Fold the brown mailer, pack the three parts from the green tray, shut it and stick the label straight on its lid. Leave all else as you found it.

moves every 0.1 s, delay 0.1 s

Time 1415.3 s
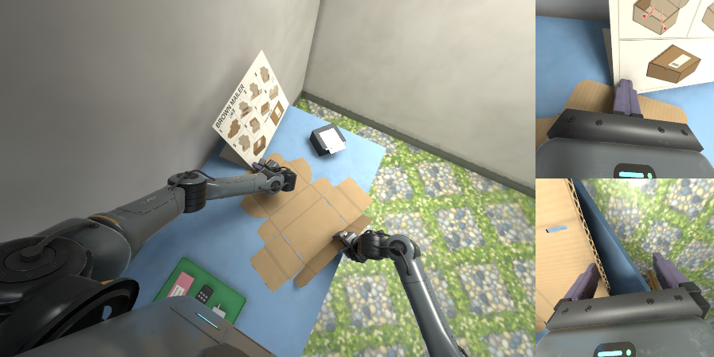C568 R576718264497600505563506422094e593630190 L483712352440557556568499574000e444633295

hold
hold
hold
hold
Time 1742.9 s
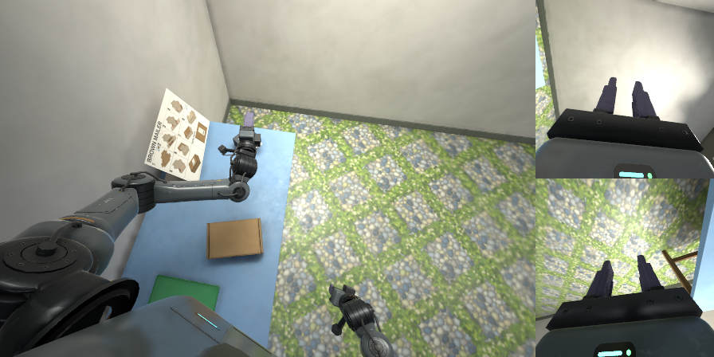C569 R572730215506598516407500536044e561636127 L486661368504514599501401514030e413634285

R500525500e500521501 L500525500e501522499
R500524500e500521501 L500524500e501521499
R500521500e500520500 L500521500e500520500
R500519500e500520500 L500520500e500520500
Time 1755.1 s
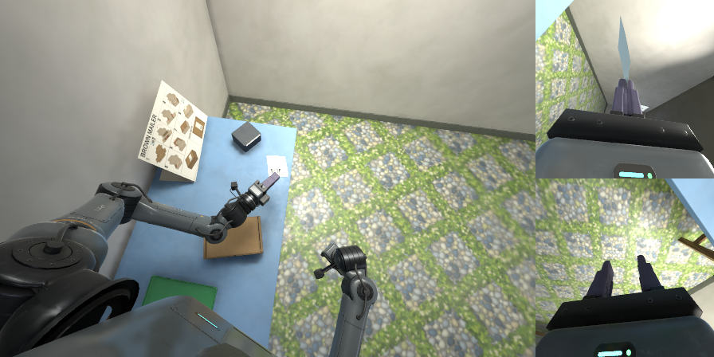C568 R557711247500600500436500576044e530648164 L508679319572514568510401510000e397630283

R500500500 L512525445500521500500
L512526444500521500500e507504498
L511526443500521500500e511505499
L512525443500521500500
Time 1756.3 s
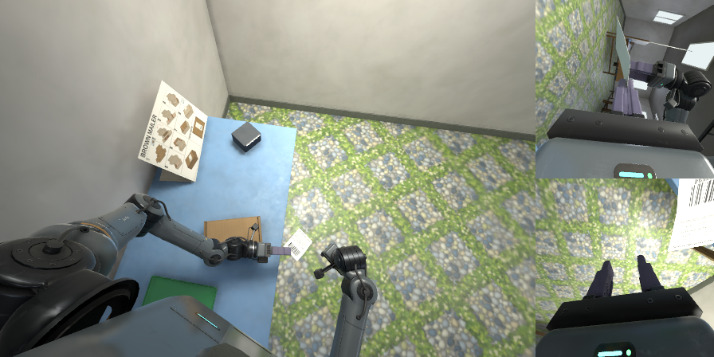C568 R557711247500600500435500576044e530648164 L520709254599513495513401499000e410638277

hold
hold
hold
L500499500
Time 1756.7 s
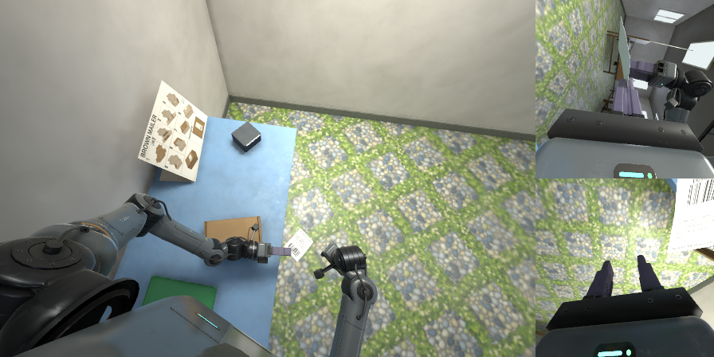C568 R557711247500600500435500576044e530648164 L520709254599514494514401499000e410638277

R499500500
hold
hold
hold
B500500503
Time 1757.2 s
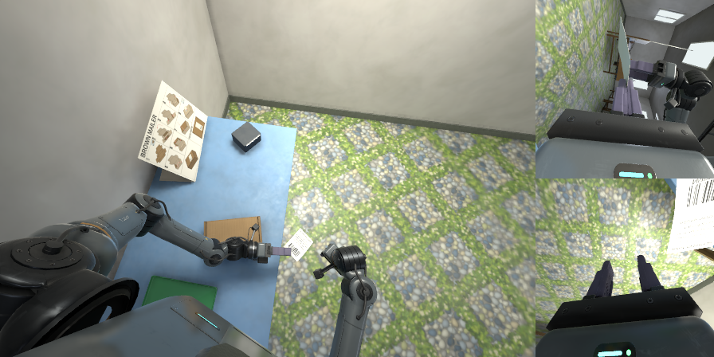C568 R557711247500600500435500576044e530648164 L520709254599514494514401499000e410638277

B499501509
B498501519
B497500529
R500500500 B496500538
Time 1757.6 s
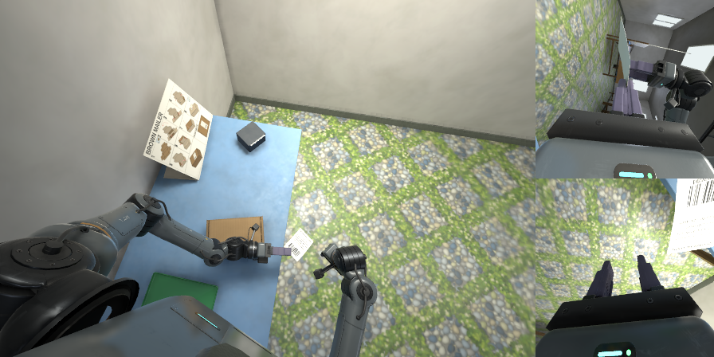C568 R556711248500600500435500576044e530648164 L519709254599514496514401499000e410638277

B495500547
B495500555
B494501561
B493501567
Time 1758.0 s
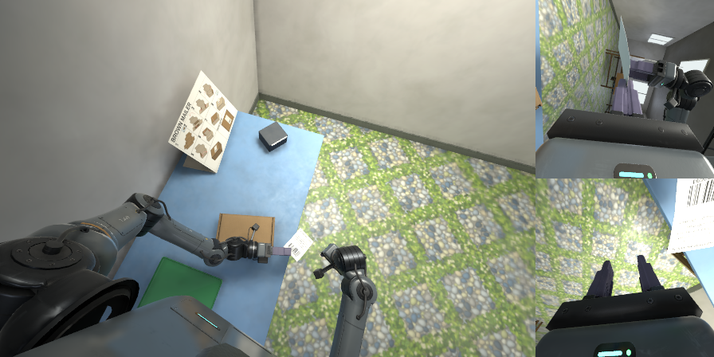C569 R557710253500600500433500574044e533647168 L520708258599514498514401500000e411637280

B493500572
B493500575
B492501578
B492501579
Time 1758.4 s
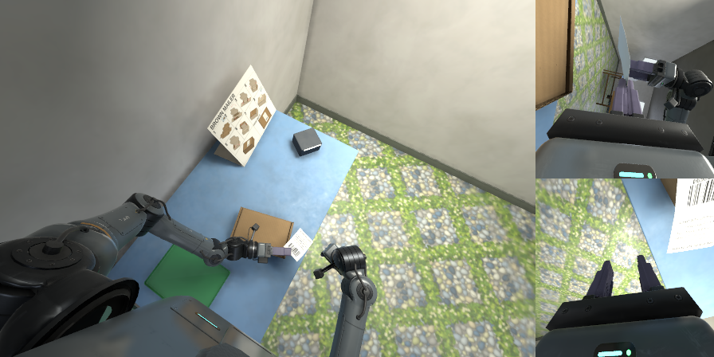C569 R556713252500600500432501573044e533650166 L519710257599514499514401500000e410640277

B492500578
B493500577
B493500574
B493500570
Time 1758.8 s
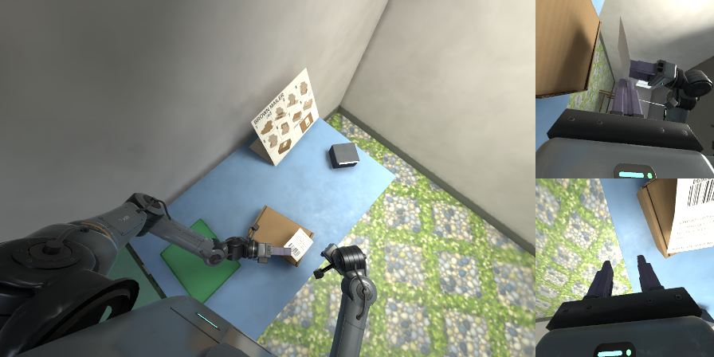C569 R557712251500600500433501574044e533649166 L521710257599514497514401500000e412639279

L500500500 B494501564
B495501558
B495500551
B495500543
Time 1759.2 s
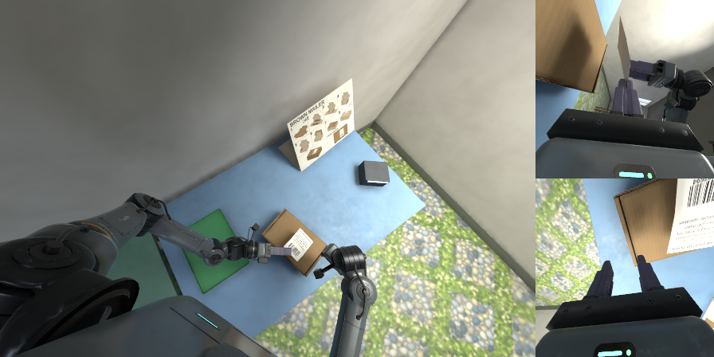C569 R558712248500600500434500575044e533649163 L522710254599514496514401499000e413639277

B496500534
B498500525
B499500515
hold
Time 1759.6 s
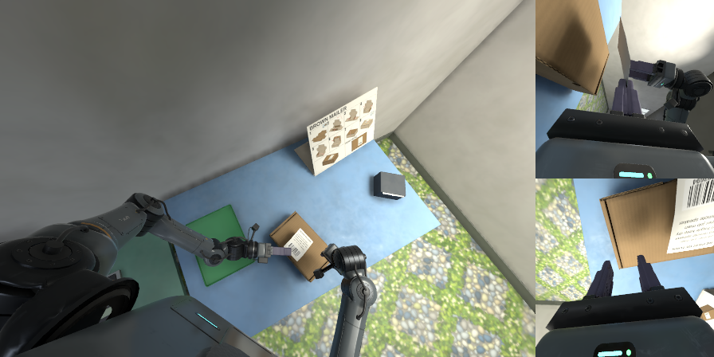C569 R560711250500600500434500575044e534648166 L523709256599514496514401499000e412638278

hold
hold
hold
hold
R497502506 L503506501500500501500
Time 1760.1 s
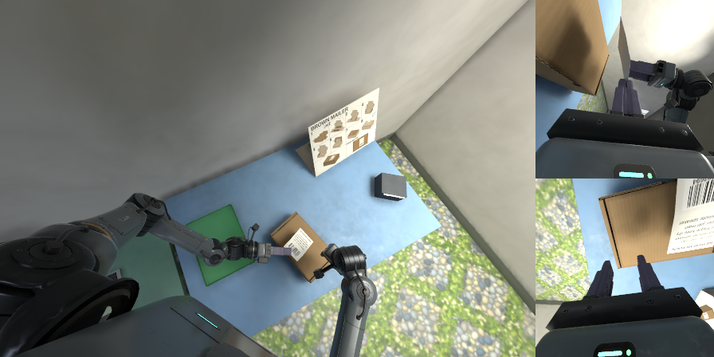C569 R560711250500600500435500576044e534648166 L523709256599514495514401499000e412638278

R493504514 L507514502500501503500
R489506524 L511522503500502504500
R485509531 L513526503501502504500
R484510534500499500500 L509524502501501503500
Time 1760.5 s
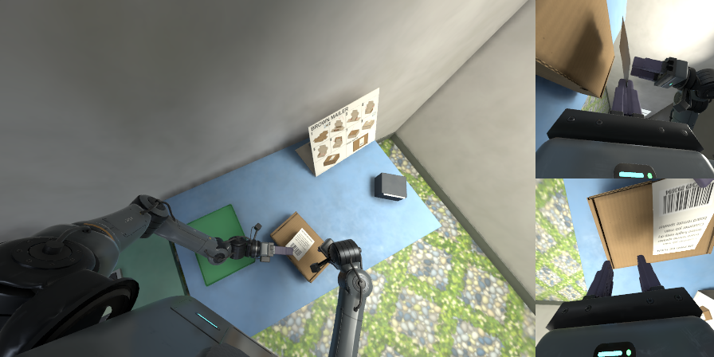C569 R557713256500600500435500576044e537649170 L526714257598517494517401499000e416640276

R484510533 L504520501500500502500
R486513527 L500517500
R490517519 L500515500500500501500
R496520509 L501511499
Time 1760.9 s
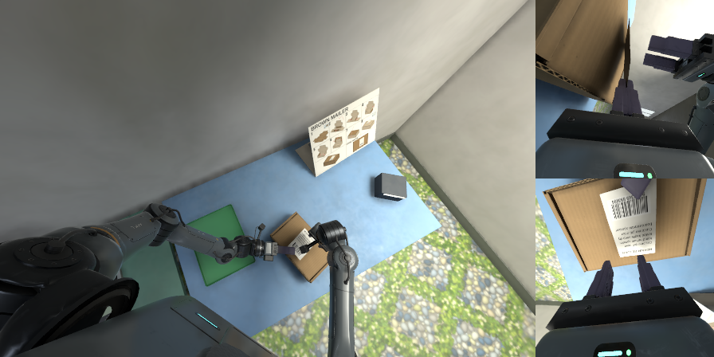C569 R550718269500600499434501575044e543649182 L528724257598520493520402498000e423643271

R499519503 L500507499
R500516500 L500503500
R500513500
R500510500
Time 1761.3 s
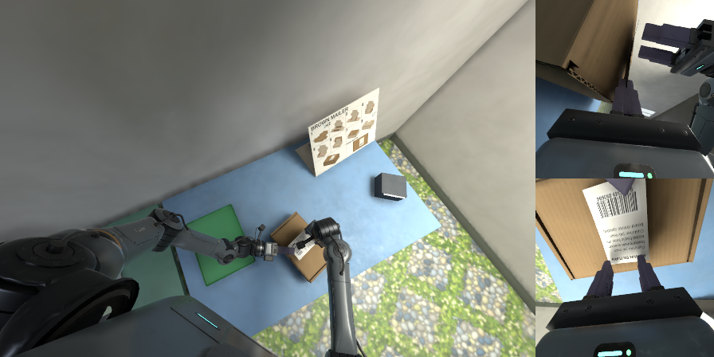C569 R549726272500600499434501575044e546649186 L528727257598520493520402499000e425644268

R500507500 L500500500
R500505500
R500504500
hold
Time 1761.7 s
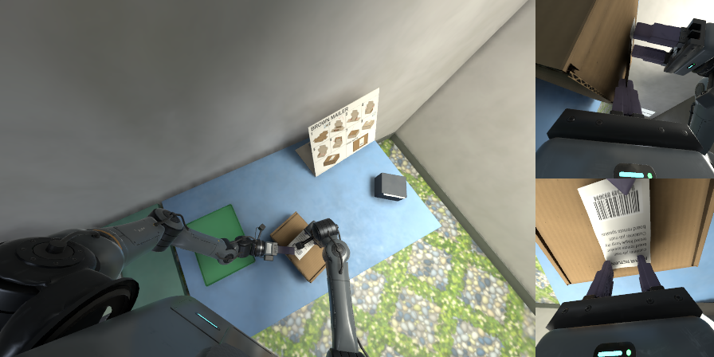C569 R549729272500600500434500575043e547649186 L529727257598520493520402499000e425644268

hold
R500503500500500500500 L500500500500500500512
hold
L500499500
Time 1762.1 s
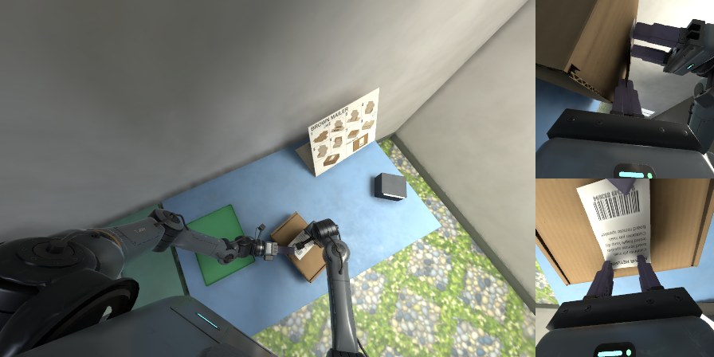C569 R549730272500600500434500575043e547649186 L529727257598520493520402499000e425644268

L500498500501500501500
L499498500
L499497500
L494498500
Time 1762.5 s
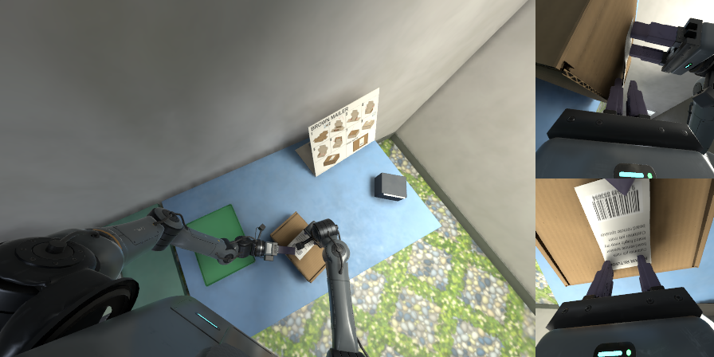C569 R549730272500600500434500575044e547649187 L529726257598521493520402499012e425644269

L489500501
L482500501
R500500499 L476498501500500500540
R500498499 L466491502500500500540
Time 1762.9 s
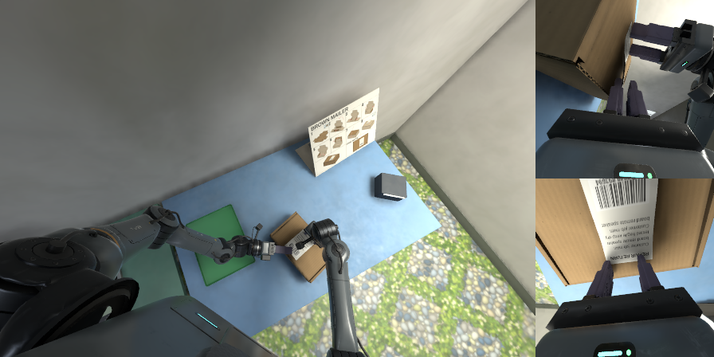C569 R549730272500600500434500575044e547649187 L524726257598521493521402499012e421643270

R498495499 L460482504500500500540
R492494498 L456475505500500500540e462478522
R486495495 L457473504500500499540
R485500490 L465477502500500499537
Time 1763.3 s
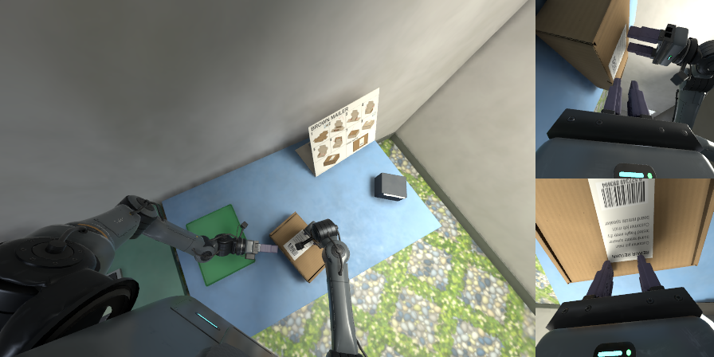C569 R547728271500600500434500575044e547649185 L507719259597521493521402499023e406636277

R486504488 L476483501
R493506493 L489491501
R498507499
R501505500
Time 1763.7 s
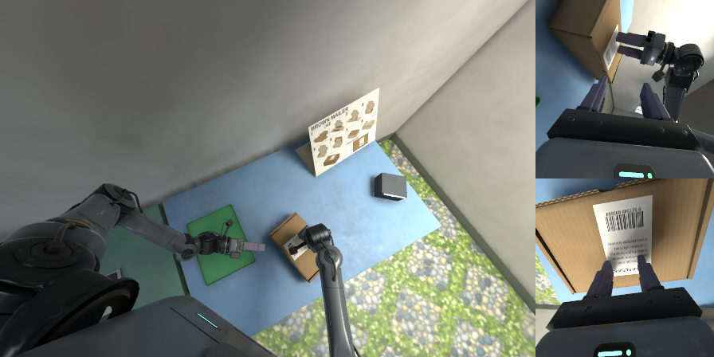C569 R542730267500600500434500575044e546649182 L496711259598521493521402499060e396629282

hold
R500499499 L500500500
R499495498
R494493495
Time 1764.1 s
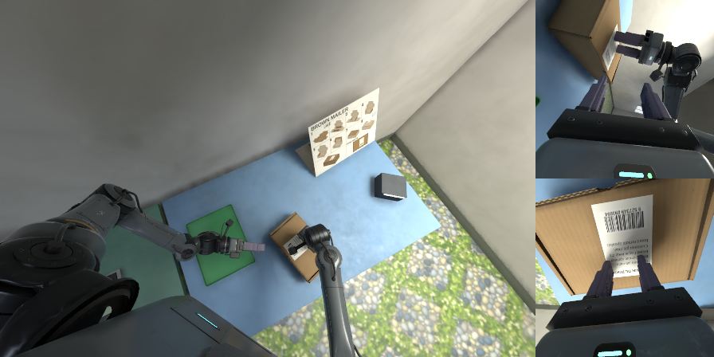C569 R542730267500600500434500575044e546649182 L496711259598521493521402499060e396629281

R488495491
R486500488
R488504489
R493507493
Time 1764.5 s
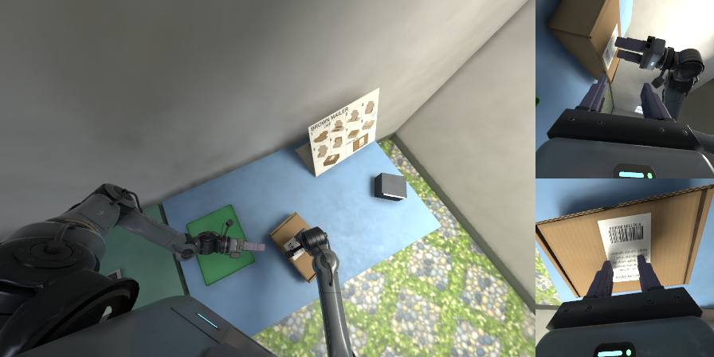C569 R538729264500600500434500575044e545649178 L496711259598521493521402499060e396629282

R497507498
R500505501
hold
R500499501
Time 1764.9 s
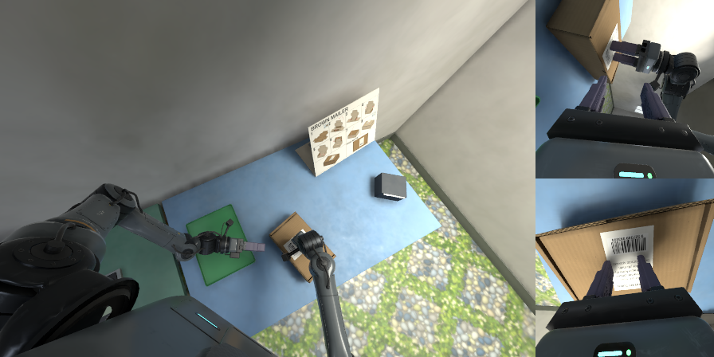C569 R536731262500600500434500575044e546649177 L496711259598521493521402499060e396629282

R499495500
R494493495
R489495490
R487500487
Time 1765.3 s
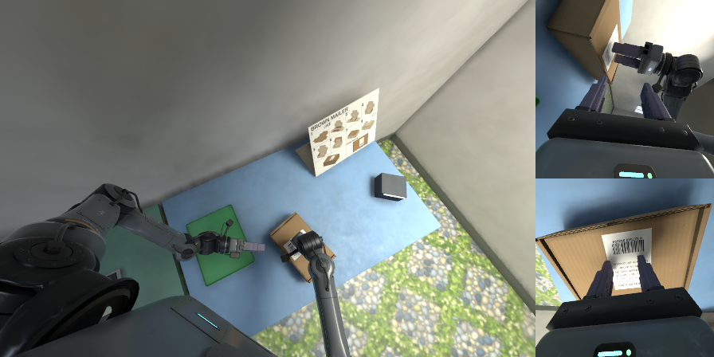C569 R534729261500600500434500575044e545649176 L496711259598521493521402499060e396629281

R488504489
R492507493
R497507498
R500505500
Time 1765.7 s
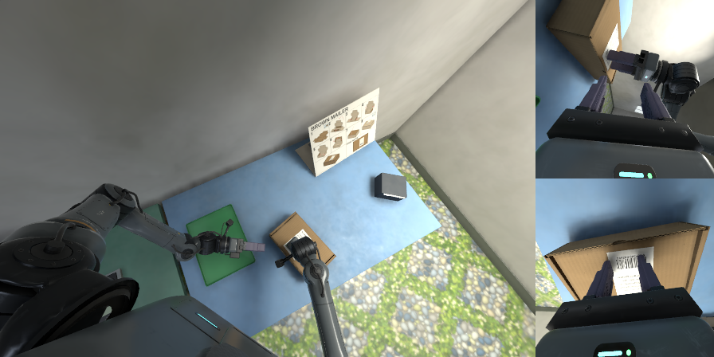C569 R530731257500600500434500575044e546649172 L496711259598521493521402499060e396629282

hold
hold
R501494500
R501484498500500500527
R501474487
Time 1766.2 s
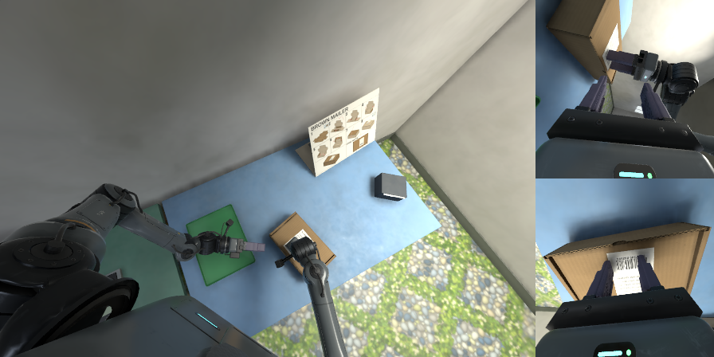C569 R530730257500600500434500575044e546649172 L496711259598521493521402499060e396629281

R504469473
R507472457
R509477446
R509480440
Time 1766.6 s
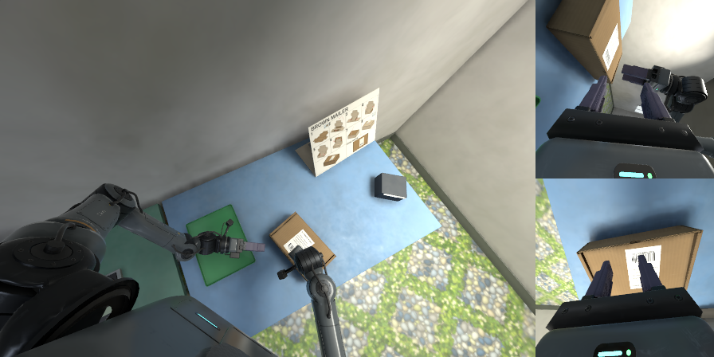C569 R532718246500600500434500575053e544646158 L496711260598521493521402499060e396629282

R509480442
R507484453
R505489467
R503494483
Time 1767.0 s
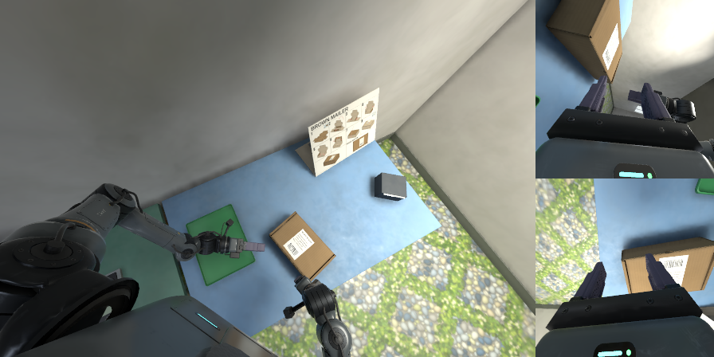C569 R535709222500600500434500575070e545636134 L496711259598521493521402499060e396629282

hold
hold
hold
R501502510500500500474
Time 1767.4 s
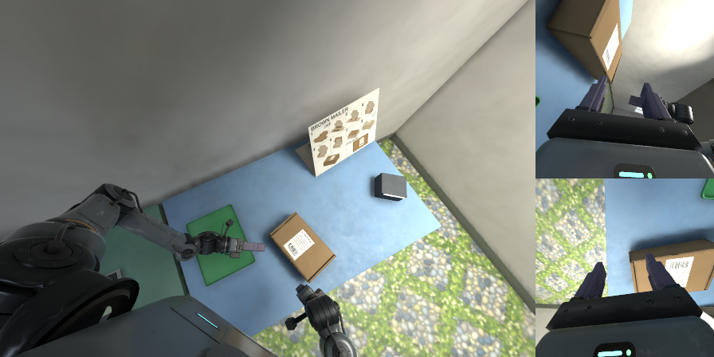C569 R536708218500600500434500575070e545633130 L496711260598521493521402499060e396629282

R503505523
R505507539
R507509550501500499500
R508510555
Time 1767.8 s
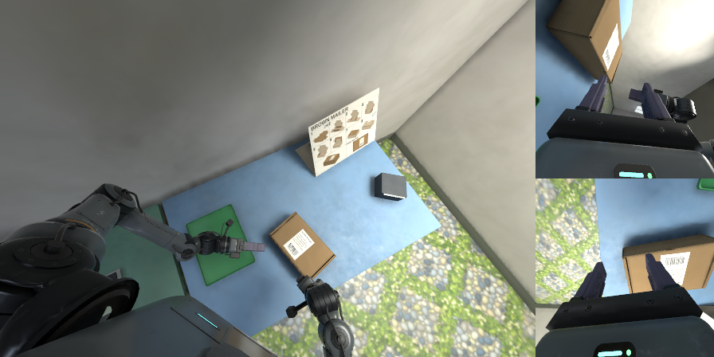C569 R537710227500600500434500575064e541639139 L496711259598521493521402499060e396629282

R508510555501501499500
R507509555
R508510554501500499500
R507512551
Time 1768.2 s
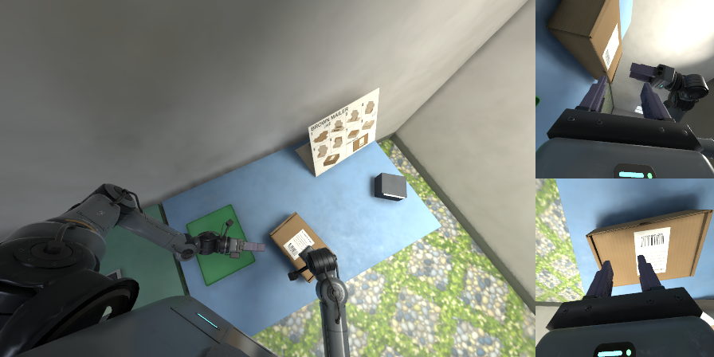C569 R541714252501600501435500576044e542647162 L496711259598521493521402499060e396629281

R506515544501500499500e512504546
R504519528
R503523511
R500521501
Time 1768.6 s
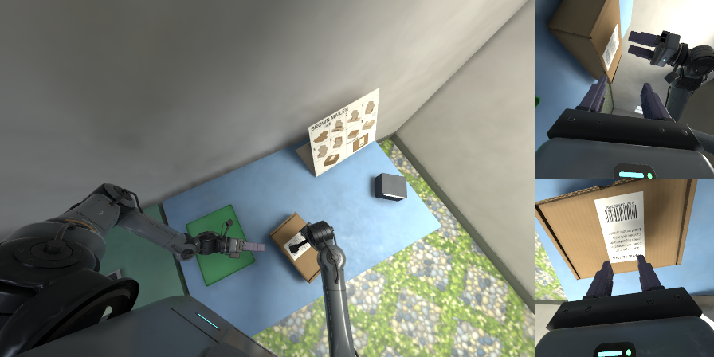C569 R543721270503600502434500576044e546649181 L496711260598521493521402498060e396629282

R499517499
R500512501
R500509500
R500506499
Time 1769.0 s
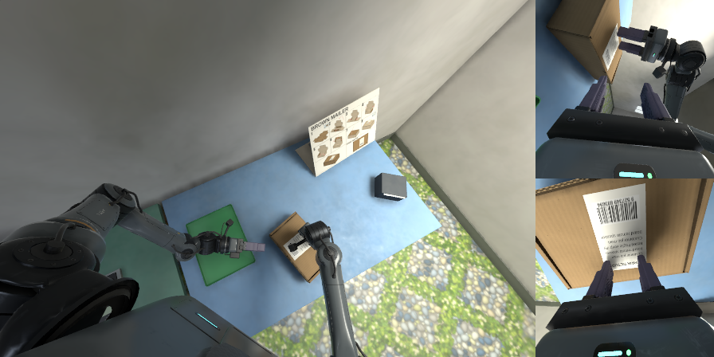C569 R543729271503600502435500576044e548649184 L496711259598521493521402499060e396629282

R500504499
hold
hold
R500498500
R499494499
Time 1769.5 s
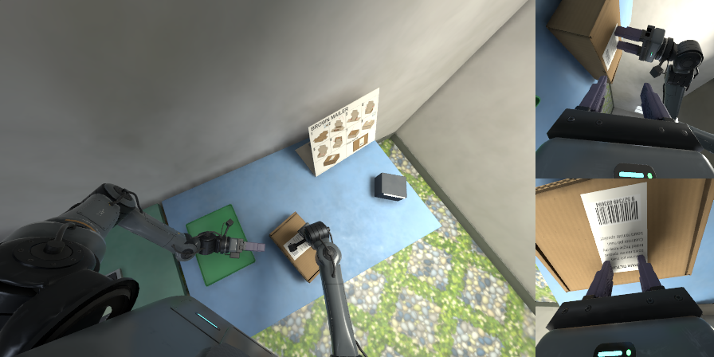C569 R543730271503600502434500576044e548649184 L496711259598521493521402499060e396629282

R495493495
R490495491
R487499489
R488504490
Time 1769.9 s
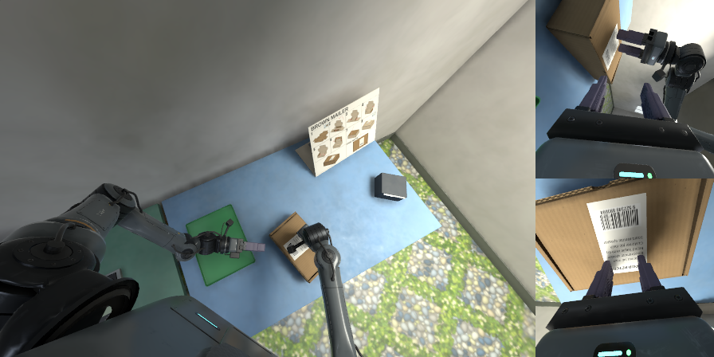C569 R541728269503600502434500575044e548649181 L496711259598521493521402499060e396629282

R492507494
R498507498
R501505500
R500504500
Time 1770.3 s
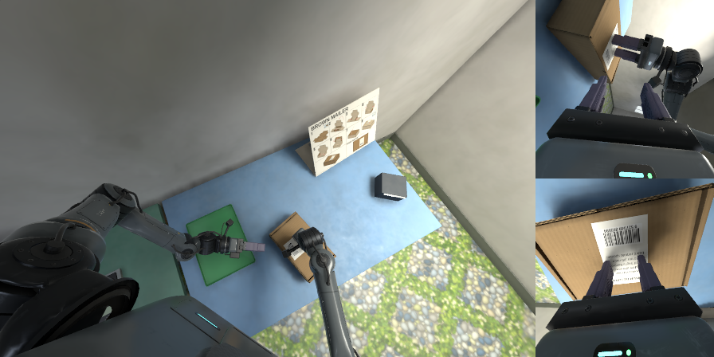C569 R538730266503600502434500576044e548649179 L496711259598521493521402499060e396629282

R500503500
hold
R500499500
R499495499
R495493495
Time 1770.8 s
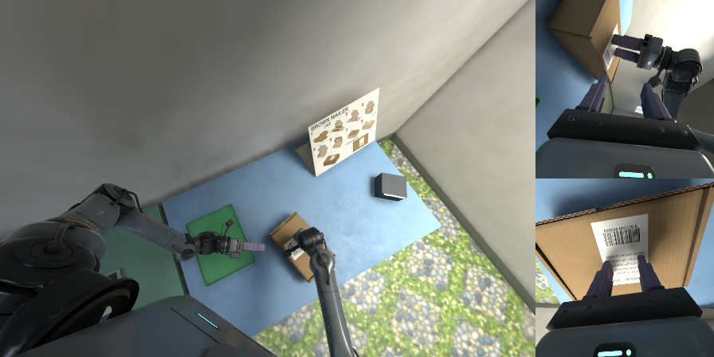C569 R537730266502600502434500576044e548649179 L496711259598521493521402499060e396629282

R490494491
R486500489
R487505489
R492506494
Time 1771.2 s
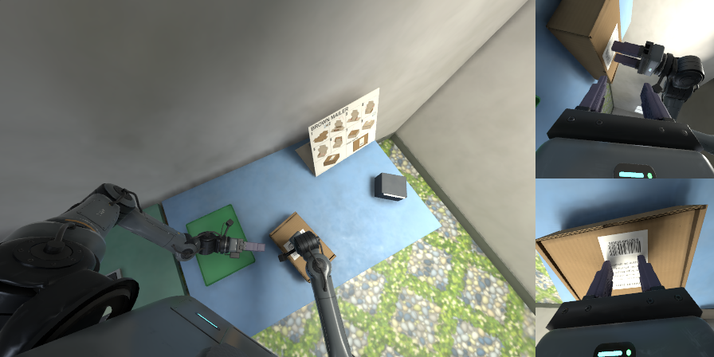C569 R533729262503600502434500575044e548649176 L496711259598521493521402499060e396629282

R498506498
R501505500
R501504500
R500504500
R500503500
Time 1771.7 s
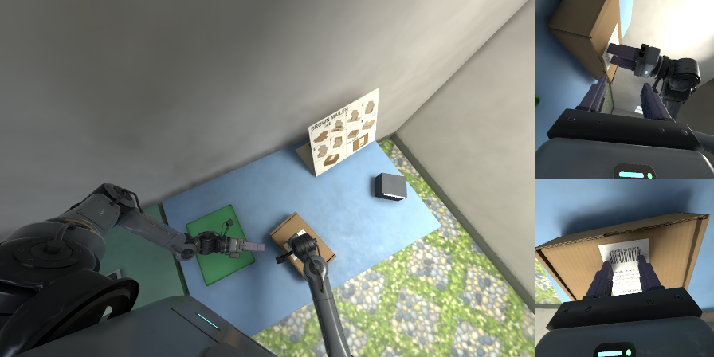C569 R532731261503600502434500576044e548649175 L496711259598521493521402499060e396629282

R500500500
R500496499
R495493495
R490494491
R487500489
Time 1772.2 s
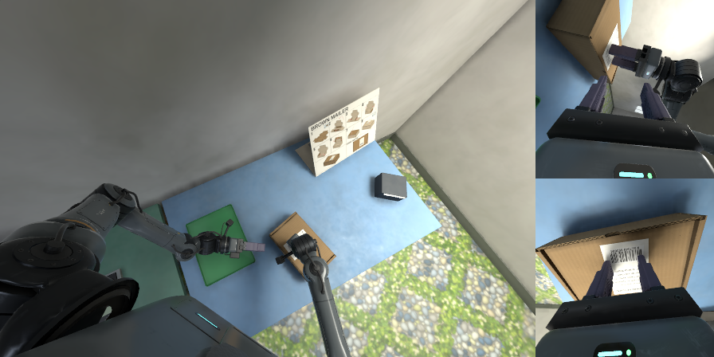C569 R531729260503600502434500576044e548649174 L496711260598521493521402499060e396629282

R487504490
R493506495
R498507498
R500505500
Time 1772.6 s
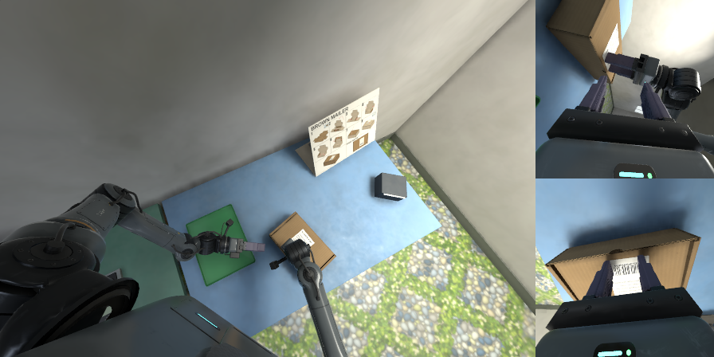C569 R526730256503600502434500576044e549648172 L496711259598521493521402499060e396629282

R500504500
R500505500
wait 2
R500499500
R500492499500500500526
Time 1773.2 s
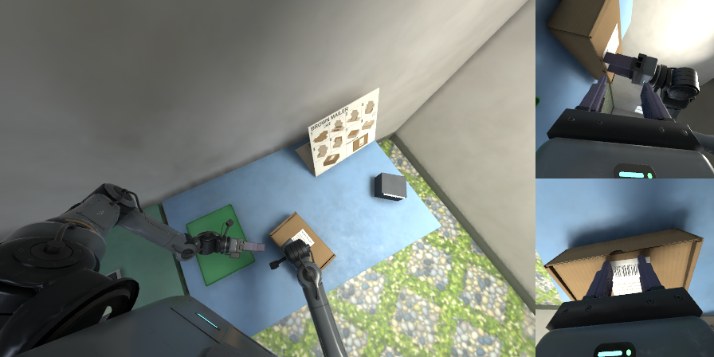C569 R526731256503600502435500576045e548648172 L496711259598521493521402499060e396629282

R502479497
R507471492
R516471479
R524474466499500501500
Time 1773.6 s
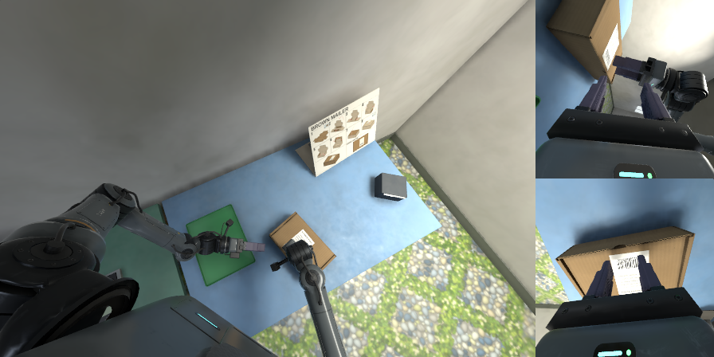C569 R527723254502600502434500576044e548648168 L496711260598521493521402499060e396629282

R528476459
R528477458499500501500
R529478459499500501500
R528479460
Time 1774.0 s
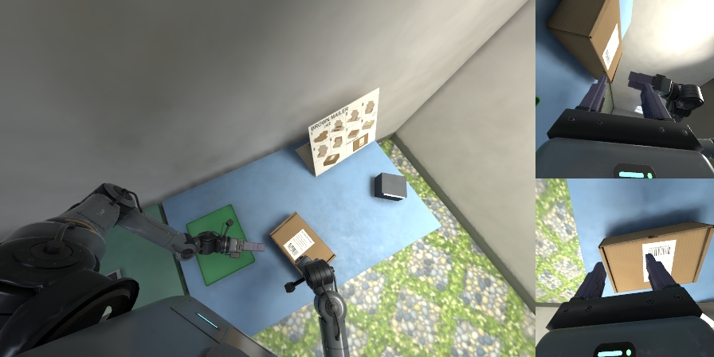C569 R539712238501600502434499576071e542643148 L496711259598521493521402499060e396629282

R523483468499500500500
R516488478
R508494489499500500500
hold
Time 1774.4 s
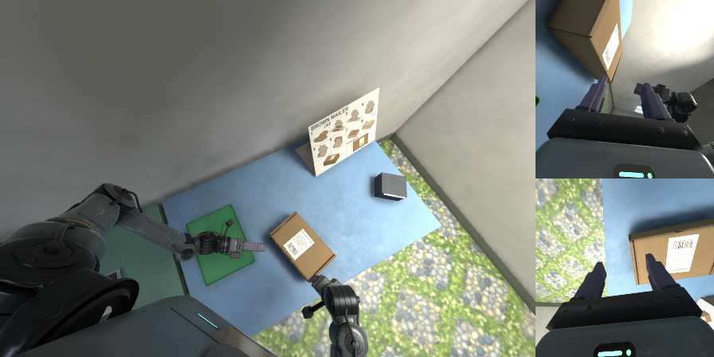C569 R549704224500600501434499575071e527637138 L496711259598521493521402499060e396629282

hold
hold
hold
hold
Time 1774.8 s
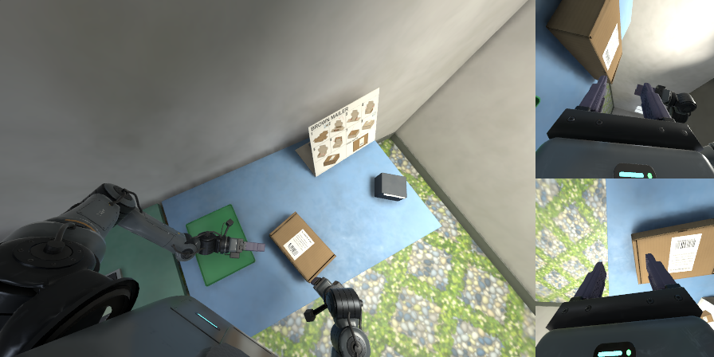C569 R549704223500600500434500575071e526637138 L496711259598521493521402499060e396629282

hold
hold
hold
hold
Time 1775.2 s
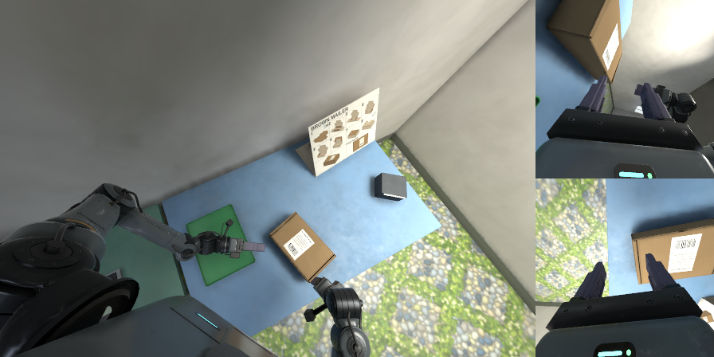C569 R549704223500600500434500575071e526637138 L496711259598521493521402499060e396629282

hold
hold
hold
hold
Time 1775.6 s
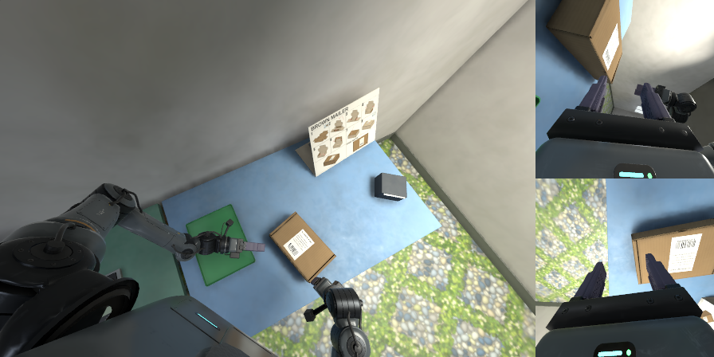C569 R549704223500600500434500575071e526637138 L496711259598521493521402499060e396629282

done
